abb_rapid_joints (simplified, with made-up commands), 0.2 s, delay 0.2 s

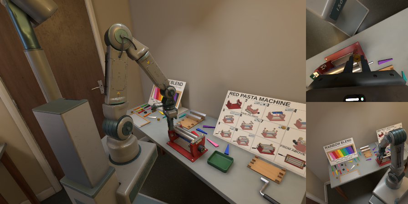R joints 9 9 -27 142 8 31 8, 306 -167 905, -1 1 -100, 78 63 0, 22. Torso joints 492. Base. Camera -368 -414 1371, 82 42 -38, 40 -91 -13
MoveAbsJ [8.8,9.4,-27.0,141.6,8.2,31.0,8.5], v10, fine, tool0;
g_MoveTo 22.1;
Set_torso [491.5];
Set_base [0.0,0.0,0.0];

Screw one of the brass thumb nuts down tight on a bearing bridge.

MoveAbsJ [1.1,10.2,-35.6,141.6,12.6,31.2,56.1], v200, fine, tool0;
g_MoveTo 0.0;
